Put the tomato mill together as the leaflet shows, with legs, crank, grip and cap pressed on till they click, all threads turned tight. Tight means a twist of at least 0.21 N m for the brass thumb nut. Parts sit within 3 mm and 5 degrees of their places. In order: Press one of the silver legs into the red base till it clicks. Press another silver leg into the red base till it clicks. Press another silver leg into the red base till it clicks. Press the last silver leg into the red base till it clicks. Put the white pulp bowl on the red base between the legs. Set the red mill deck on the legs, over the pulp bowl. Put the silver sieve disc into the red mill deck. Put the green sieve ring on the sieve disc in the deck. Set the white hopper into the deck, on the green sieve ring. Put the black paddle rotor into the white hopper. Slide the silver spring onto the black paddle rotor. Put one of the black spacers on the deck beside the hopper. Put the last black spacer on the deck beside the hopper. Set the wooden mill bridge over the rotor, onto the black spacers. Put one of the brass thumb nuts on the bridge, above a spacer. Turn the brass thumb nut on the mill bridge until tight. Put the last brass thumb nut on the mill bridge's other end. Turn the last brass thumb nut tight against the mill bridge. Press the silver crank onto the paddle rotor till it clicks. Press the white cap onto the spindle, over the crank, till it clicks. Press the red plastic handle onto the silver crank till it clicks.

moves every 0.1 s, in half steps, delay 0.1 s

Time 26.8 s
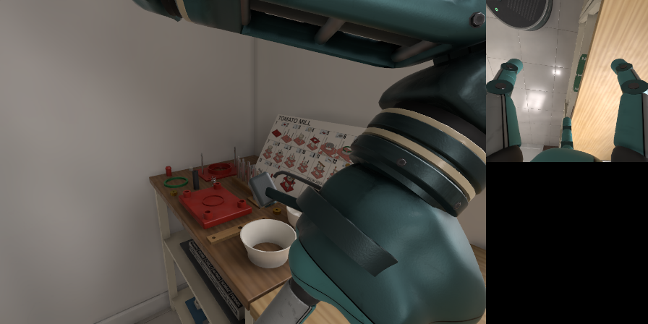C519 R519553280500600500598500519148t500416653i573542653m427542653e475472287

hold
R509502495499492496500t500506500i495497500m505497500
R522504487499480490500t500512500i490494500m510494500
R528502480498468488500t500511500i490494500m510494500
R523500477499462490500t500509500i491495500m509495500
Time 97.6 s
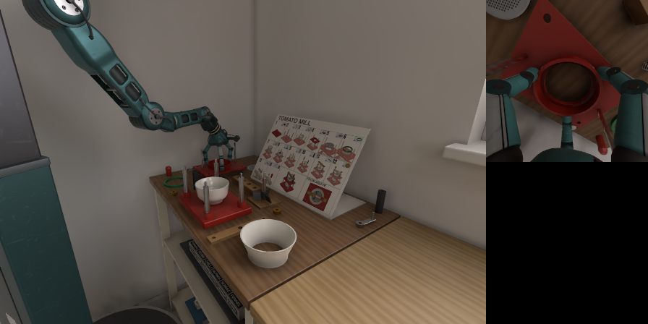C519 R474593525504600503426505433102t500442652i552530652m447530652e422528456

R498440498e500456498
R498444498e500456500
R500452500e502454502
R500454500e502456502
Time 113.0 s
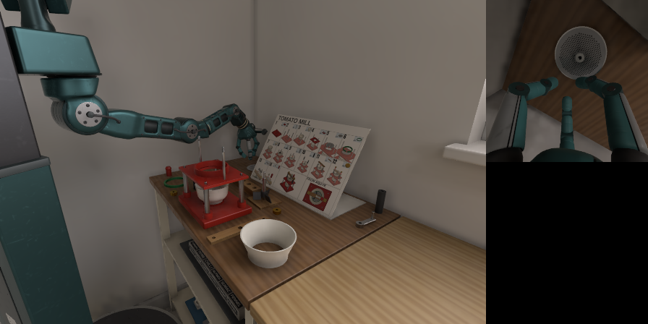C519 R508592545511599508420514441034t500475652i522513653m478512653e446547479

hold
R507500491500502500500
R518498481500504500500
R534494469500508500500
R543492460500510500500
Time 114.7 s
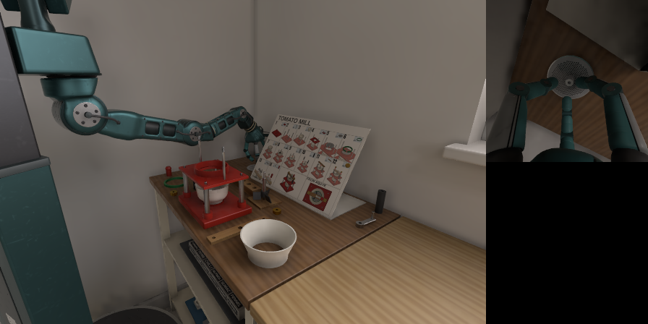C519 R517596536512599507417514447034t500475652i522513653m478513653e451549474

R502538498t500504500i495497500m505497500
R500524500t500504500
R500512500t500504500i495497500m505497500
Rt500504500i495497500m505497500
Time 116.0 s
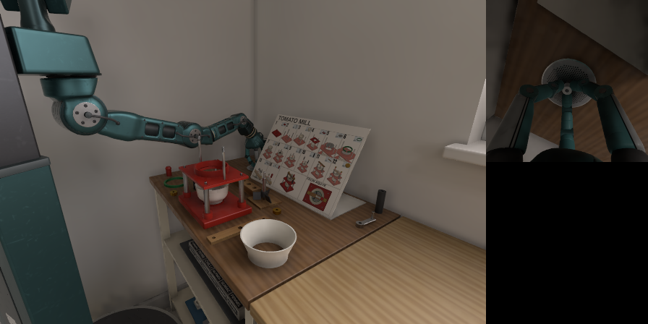C519 R517601536512599507417514447012t500486652i512507652m487507652e451550474

R478478519500494500500
R468490531500492500500t500518490
R463500536500492500500m525486482
R470506528500494500500
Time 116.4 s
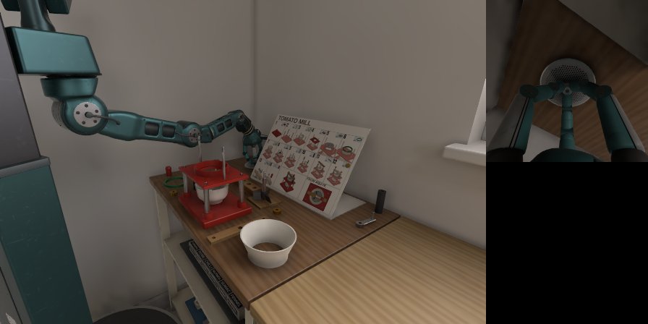C519 R512598541511599508419514443009t500488651i511506652m489507652e448549477

R480504519500496500500
R491500507
R496498503
hold
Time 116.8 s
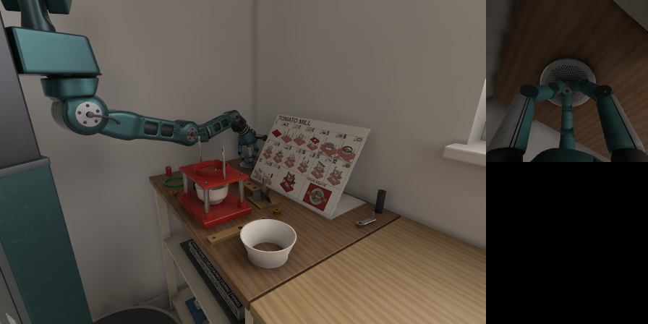C519 R509599544511599508420514441009t500488651i511506652m488507652e446549478

R500500500
hold
R500496500
R500490500e500494498
R500480500e500484498
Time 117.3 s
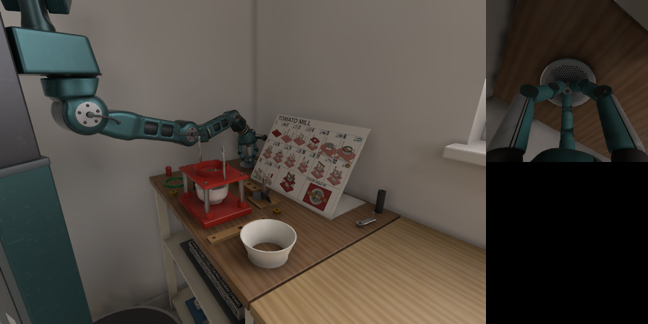C519 R508598544511599508420514441009t500488651i511506652m488507652e446549478

R500474500i473485481m526487482e500474498
R500468500i473485481m526487482e500468498
R500462500i473485481m526487482e500466500
R500456500i473485481m526487482e500466500
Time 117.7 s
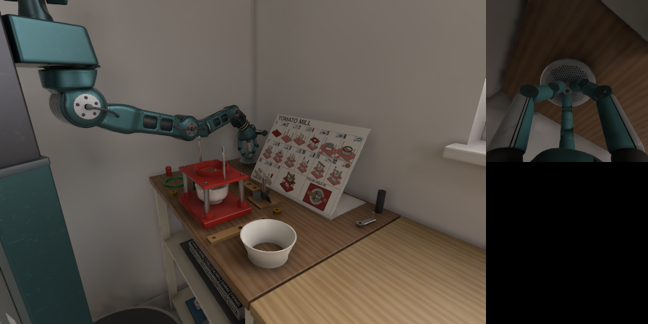C519 R509592544511599508420514441009t500488651i511506652m488507652e446544478

R500460500i473485481m526487482e500468498
R500468498500498500500i473485481m526487482e500470498
R500466498i473485481m526487482e500466498
R500460500t500517490i473485480m526487482e500460500
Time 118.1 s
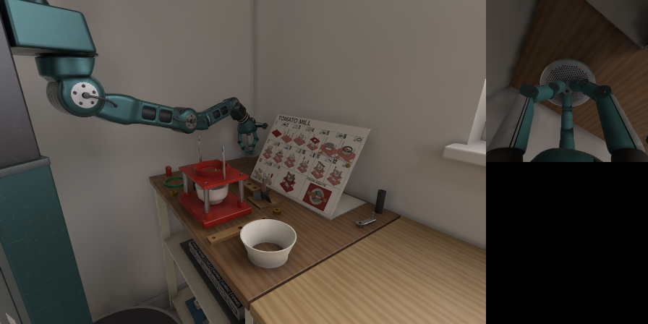C519 R508584544511599508421514441009t500488651i511506652m488507652e446537478

R500458500i473485480m526487482e500460500
R500462500i473486480m526487482e498462500
R500466500i473486480m526487481e498464500
R500466500i473486480m526487481e498464500
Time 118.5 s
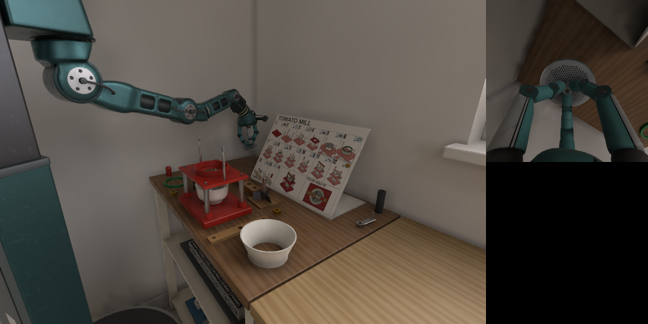C519 R509575544511599508421514441009t500488651i511506652m488507652e446527478

R500462500i473486480m526488481e498464500
R500462500i473486480m526488482e500464500
R500466500i473486480m526488482e498466500
R500464500i473486480m526488482e498466500
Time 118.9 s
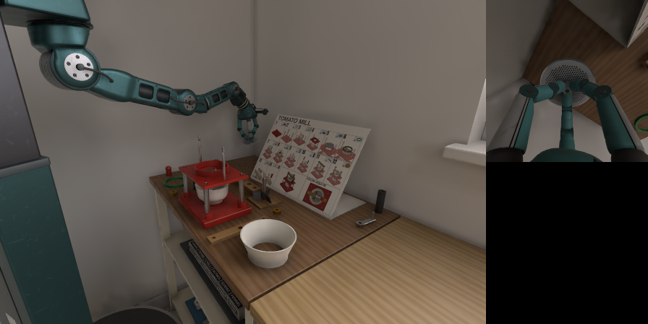C519 R509568544511599508421514441009t500488651i511506652m489507652e447521478

R500464500i473486480m526488482e498466500
R500466500i473486480m526488482e498466500
R498466500i473486480m526488482e498466500
R498466500i473486480m526488482e498464500
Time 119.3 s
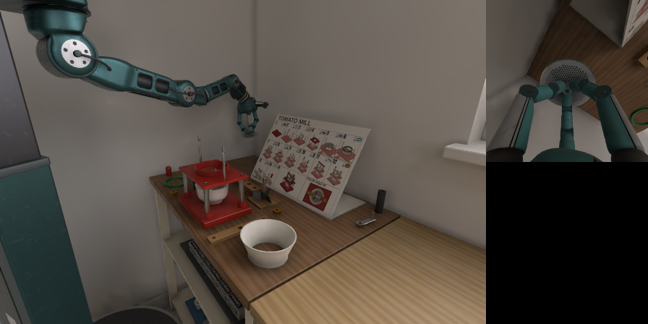C519 R509560544511599508421514441009t500488651i511506652m489507652e446512478

R500462500i473486480m526488482e500462500
R500464498i473486480m526488482e500464500
R500458498i473486480m526488482e500462500
R500458500i473486480m526489482e500460500
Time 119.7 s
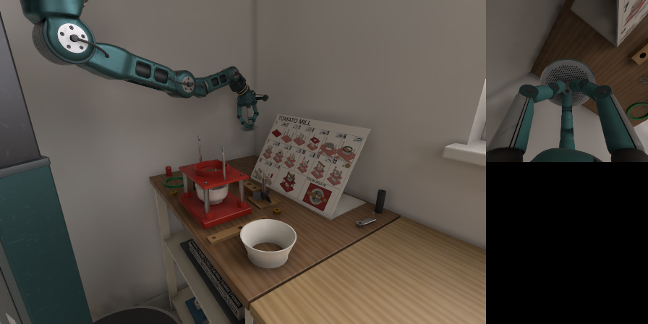C519 R508552544511599508421514441009t500488651i511506652m489507652e446504478

R500462500i473486480m526489482e500462500
R500464500i473486480m526489482e500462500
R500462500i472486480m526489482e500462500
R500460500i472486480m526489482e500462500
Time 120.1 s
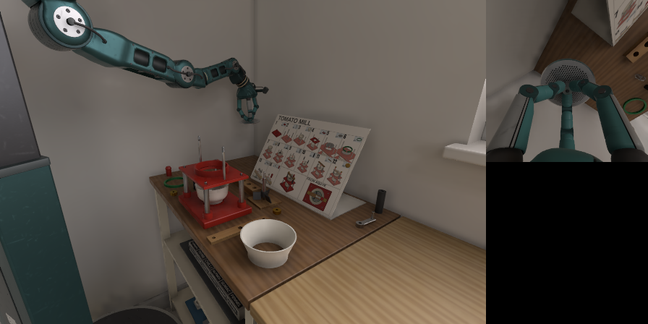C519 R509544544511599508421514441009t500488651i511506652m489507652e446496478

R500460500i472486480m527489482e500462500
R500464500i473486480m527489482e500464500
R500464500i473486480m527489482e500466500
R500468500i472486480m527489482e498468500
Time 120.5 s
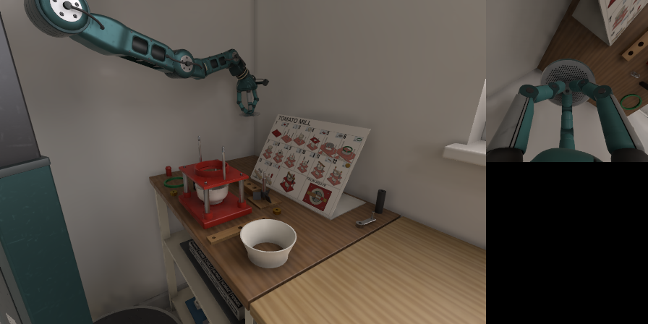C519 R509537544511599508421514441009t500488651i511506652m489507652e447490478

R500466500i472486480m527489482e498466500
R500466500i472486480m527489482e498464500
R500464500i473486480m527489482e498464500
R498466498t501517490i472486480m527489482e498466500
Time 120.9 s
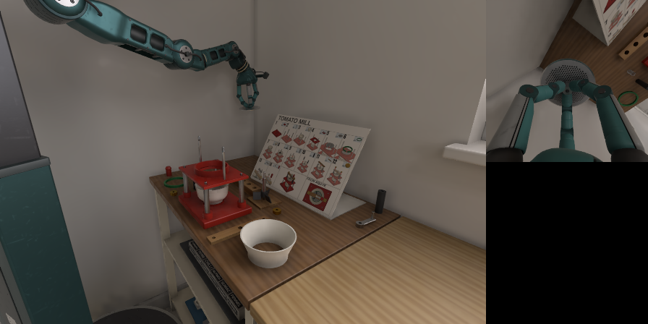C519 R509530544511599508421514441009t500488651i511506652m489507652e447483478

R498460498t501517490i472486480m527490482e498462500
R500456500t501517490i472486480m527490482e500456500
R500456500t501517490i472486480m527490482e500456500
R500456500t501517490i472486479m527490482e500456500
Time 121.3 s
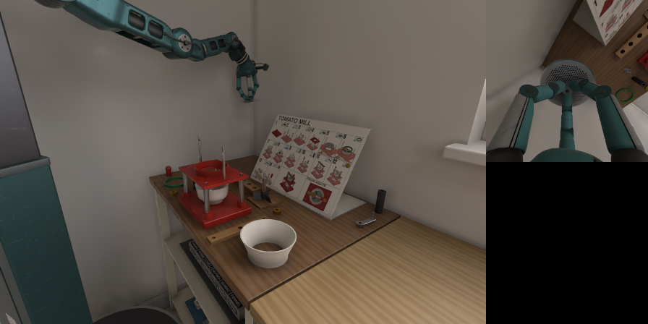C519 R508520544511599508421514441009t500488651i511506652m489507652e446472478

R500458500i472486479m527490482e500458500
R500460500i472486480m527490482e500460500
R500464500i473486480m527490482e500462500
R500470500t501517491i472486480m527490482e498464500
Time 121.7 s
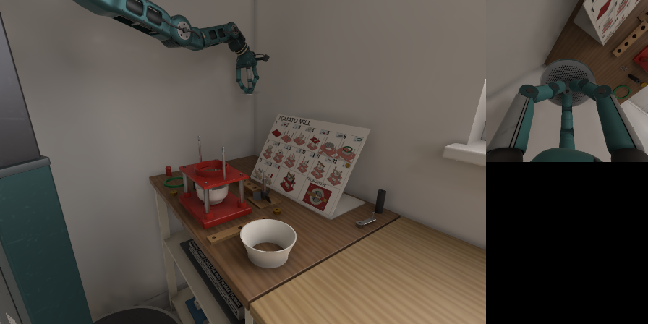C519 R508513544511599508421514441009t500488651i511506652m489507652e446466478

R500478500t501517491i472486480m527490482e498472500
R500486500t501517491i472486480m527490482e498484500
Rt501517490i472486479m527490482e500492498
Rt501517490i472486479m527490482
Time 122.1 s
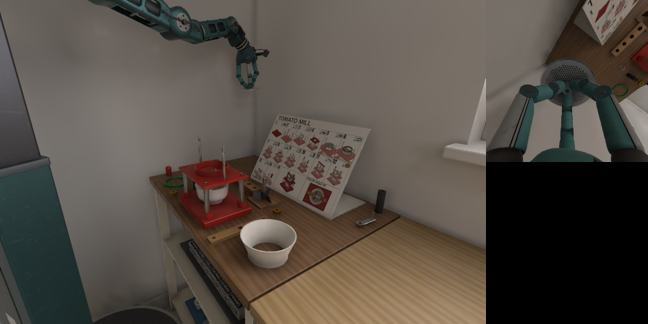C519 R508509544511599508421514441009t500488651i511506652m489507652e446460478

Rt501517490i472486479m527490482
Rt501517490i472486479m527490482
Rt501517491i472486480m527490483
R500498498t501517491i472486480m527490483
R501500490500504500500t501517490i472486479m527490482
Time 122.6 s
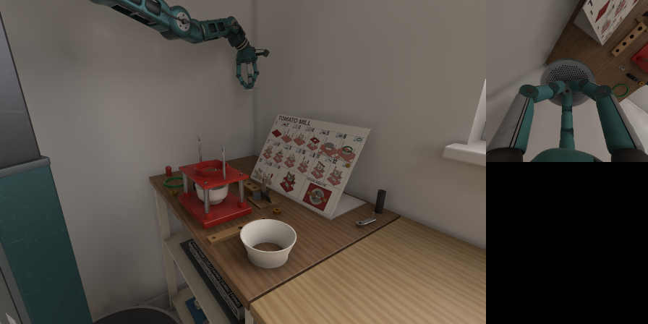C519 R509509544511599508421514441009t500488651i511506652m489507652e446460478

R499504476500506500500t501517490i472486479m527490482
R499510452500512500500t501517490i472486479m527490482
R500516427500516502500t501517490i472486479m527490482
R499520407500522502500t501517491i472486480m527490482
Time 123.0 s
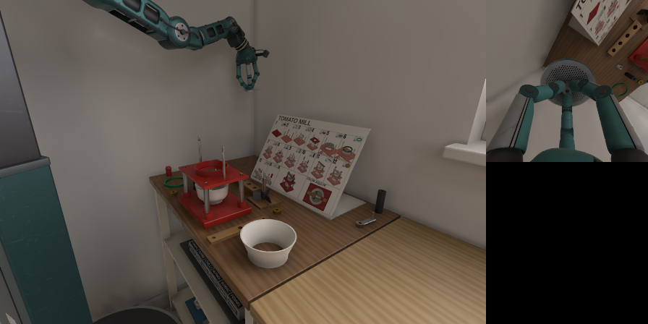C519 R508511535511599508416514447009t500488651i511506652m488507652e445472472

R500522397498524502500t501516491i472486480m527490482
R499522393498526502500t501516491i472486480m527490482
R498522395498526502500t501517491i472486479m527490482
R494526398498524502500t501517491i472486479m527490482
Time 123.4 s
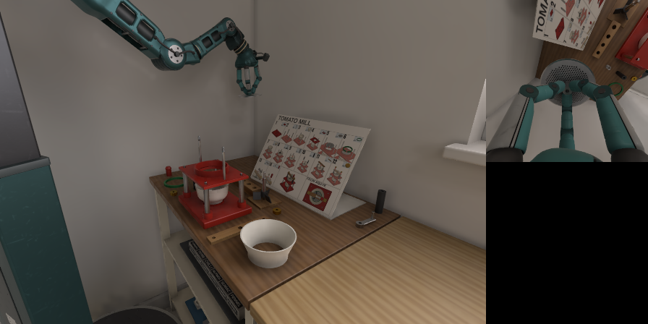C519 R508515515511599506409513462009t500488651i511506652m488507652e443484463

R490530400498524502500t501516491i472486479m527490482
R485534403498524502500t501517490i472486479m527490482
R479536408498524502500t501517490i472486479m527490482
R475542409498524502500t501517490i472486479m527490482
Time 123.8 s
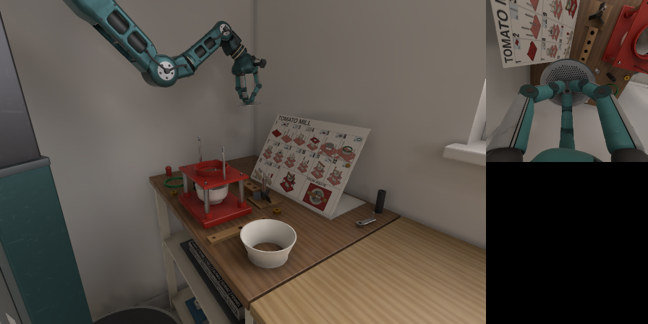C519 R505523492511599503403511480009t500488651i511506652m488507652e436499449

R470544413498524502500t501516491i472486480m527490482
R464548416498524502500t501516491i472486480m527490482
R460550419498522500500t501516491i472486479m527491482
R457554421498522500500t501516491i472486479m527491482
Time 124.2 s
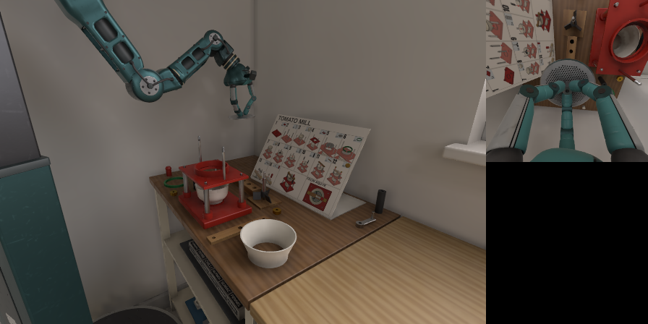C519 R497533473510599501401510497009t500488651i511506652m488507652e426508438

R453556424500522500500t501516491i472486479m527491482
R449558426500522500500t501516491i472486479m527491482
R447560427498522502500t501516491i472486479m527491482
R447560427498522502500t501516491i472486479m527491482
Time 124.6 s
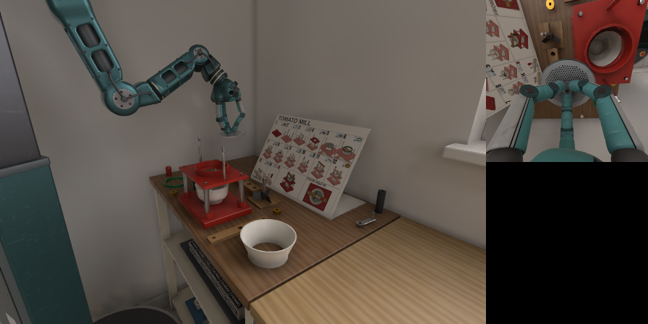C519 R488544459510599500401510512009t500488651i511506652m488507652e416514429

R448558429498520500500t501516491i472486479m527491482
R450556434498520500500t501516491i472486479m527491482
R457550439498518500500t501516491i472486479m527491482
R472538459500512500500t501516491i472486479m528491482
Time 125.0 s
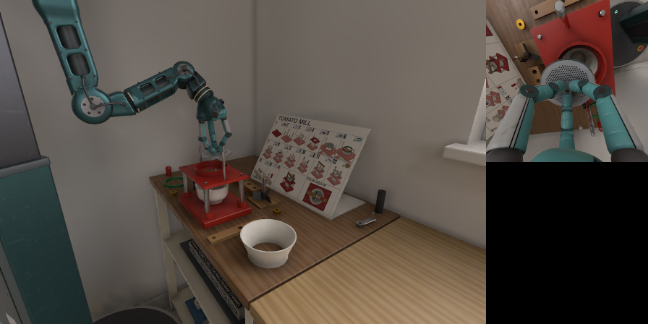C519 R477556444509600498404510526009t500488651i511506652m488507652e401517419

R485528480t501516491i472486479m528491482
R495516495t501516491i472486479m528491482
R500506500498500500500t501516491i472486479m528491482
Rt501516491i472486479m528491482
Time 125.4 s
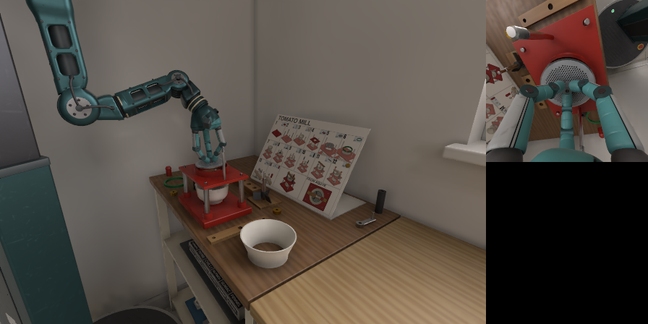C519 R474562440509600497405510530009t500488651i511506652m489507652e395518415

Rt501516491i472486479m528491482
Rt501516491i472486479m528491482
Rt501516491i472486479m528491482
R500500500t501516491i472486479m528491482
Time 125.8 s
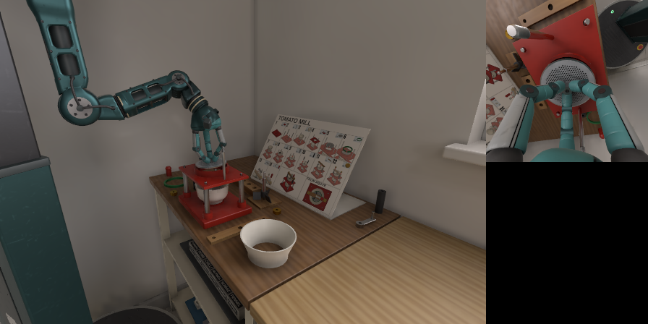C519 R474562440509600497405510530009t500488651i511506652m489507652e396518415

Rt501516491i472486479m528491482
Rt501516491i472486479m528491482
R502504500501500504500t501516491i472486479m528491482
R502508502501500510500t501516491i472486479m528491482
R502516502t501516491i472486479m528491482
R502522500t501516491i472486479m528491482
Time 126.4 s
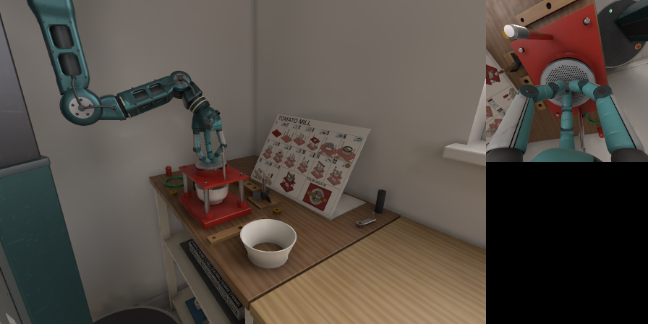C519 R475563441505600497405506530009t500488651i511506652m489507652e398518416

R500528500t501516491i472486479m528491482
R498526500t501516491i472486479m527492482
R498520500t501516491i471486479m526493485
Rt501516491i471486479m525493486
